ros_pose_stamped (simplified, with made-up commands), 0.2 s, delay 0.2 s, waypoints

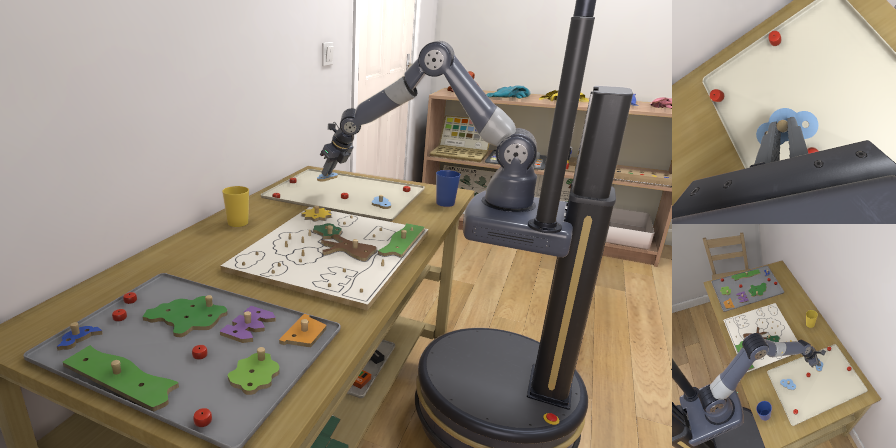R 690 24 920, 47 -14 -87, -29 -96 0, 14. Base. Camera -90 1579 1449, 40 -83 -39, -90 -43 1
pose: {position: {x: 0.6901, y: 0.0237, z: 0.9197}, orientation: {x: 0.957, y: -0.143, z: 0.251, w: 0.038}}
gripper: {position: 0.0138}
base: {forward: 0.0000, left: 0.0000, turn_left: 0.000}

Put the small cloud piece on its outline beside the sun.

pose: {position: {x: 0.6141, y: 0.1143, z: 0.9192}, orientation: {x: 0.962, y: -0.110, z: 0.249, w: 0.028}}
gripper: {position: 0.0005}
base: {forward: 0.0006, left: -0.0007, turn_left: 0.001}
